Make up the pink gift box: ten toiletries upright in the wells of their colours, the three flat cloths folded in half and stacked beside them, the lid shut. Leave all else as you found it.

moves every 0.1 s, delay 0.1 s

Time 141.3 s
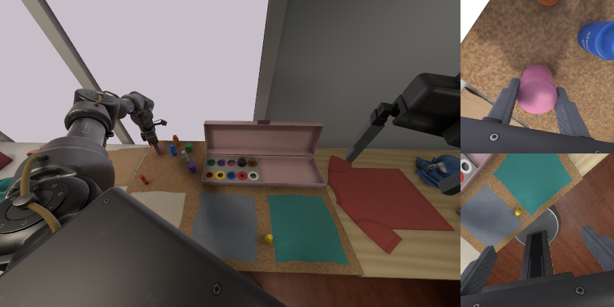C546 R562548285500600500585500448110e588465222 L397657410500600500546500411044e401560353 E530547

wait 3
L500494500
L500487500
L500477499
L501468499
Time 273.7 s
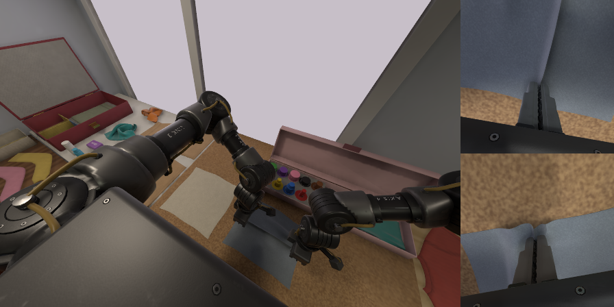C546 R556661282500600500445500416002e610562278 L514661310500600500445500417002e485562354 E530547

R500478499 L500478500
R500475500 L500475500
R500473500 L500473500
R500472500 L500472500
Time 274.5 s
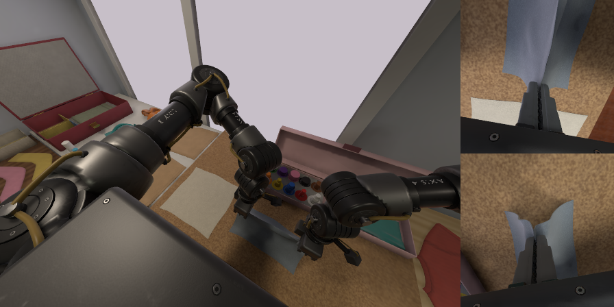C546 R556640282500600500445500416002e611543278 L514640310500600500445501417002e484542355 E530547

R502479503501500499500 L502479503501500500500
R502482504 L502482504
R502484505501500499500 L503484504501500499500
R502487504501500499500 L503487504501500499500
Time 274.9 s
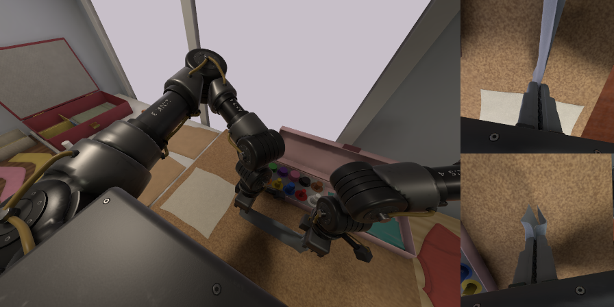C546 R557632283501600501445502416002e611537277 L515632311501600501445501417002e483536354 E530547

R502489503 L502489504
R502491503 L502491504501500500500
R502494502 L501494503501500500500
R501497501501500500500 L501497501
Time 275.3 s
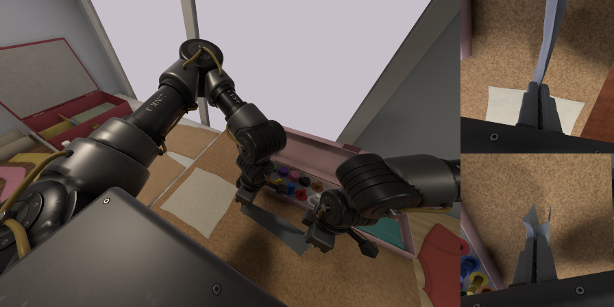C546 R558628284502600502445503416002e611533276 L515628312501600502445503417002e482532354 E530547

Re497495500
hold
hold
hold
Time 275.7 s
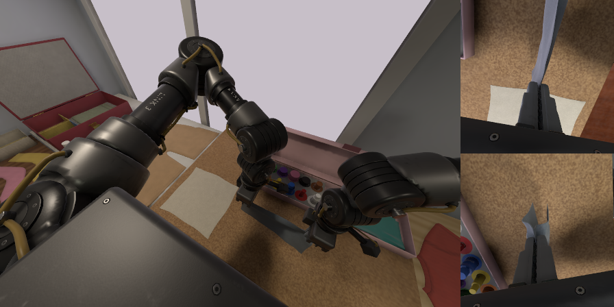C546 R558628284502600503445504416002e611532276 L516628313502600503445503417002e482532354 E530547

hold
hold
hold
hold
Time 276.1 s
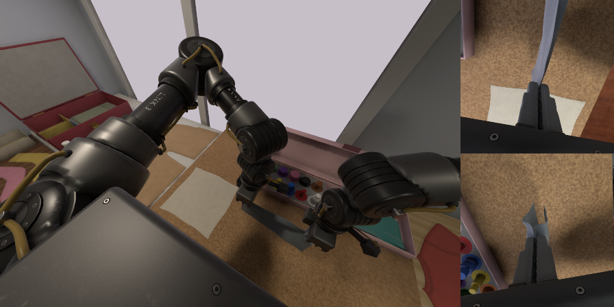C546 R558628284502600503445504416002e611532276 L516628313502600503445503417002e482532354 E530547

hold
hold
hold
hold
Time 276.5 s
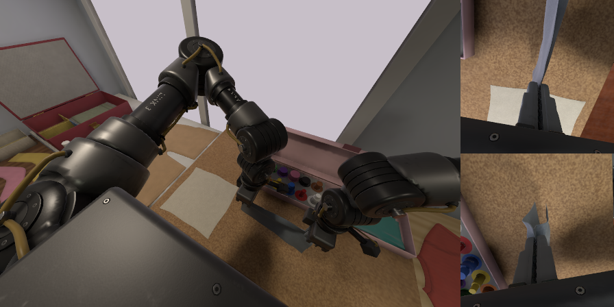C546 R558628284502600503445504416002e611532276 L516628313502600503445503417002e482532354 E530547

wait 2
B500500497
B500500488
B500500473
B500500457
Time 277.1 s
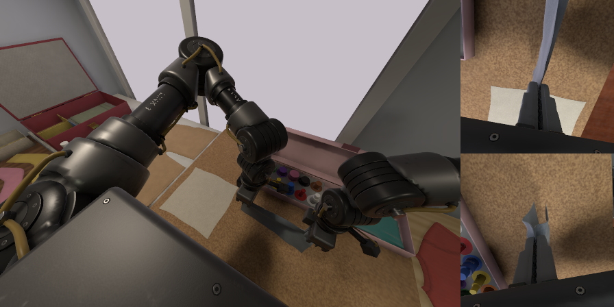C546 R558628284502600503445504416002e612532274 L516628313502600503445503417002e484532354 E530547

R502500499500501500500 B500500444
L502500499 B500500435
R501500499 B500500429
L500500499 B500500426
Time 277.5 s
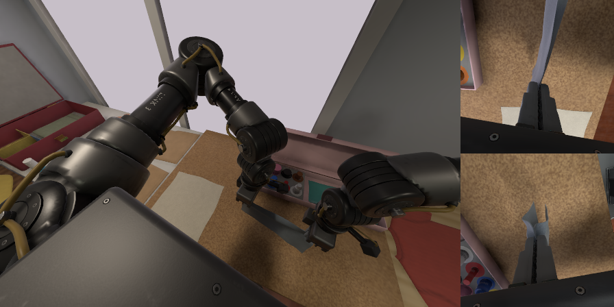C546 R558628284502600503445503417002e612532273 L516628313502600503445503417002e486532354 E530547

B500500427
B500500430
B500500439
B500500449
